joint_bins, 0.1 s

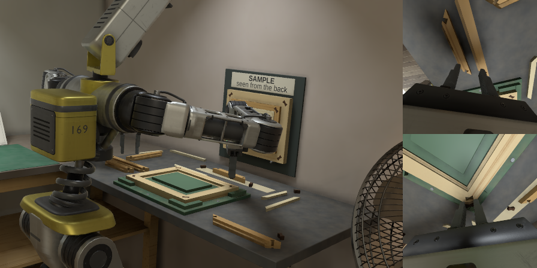R joints 79 32 -79 94 81 -95 -75, 469 -126 939, 0 0 -100, 70 71 0, 19. L joints 94 73 -100 121 -92 84 109, 362 298 938, 0 0 -100, 87 -50 0, 43. Torso joints 417. Base. Camera -638 -1091 1339, 69 70 -19, 72 -69 7

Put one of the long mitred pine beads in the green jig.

128 128 128 128 128 128 128 0 126 130 130 119 127 127 148 101 128 128 128 128
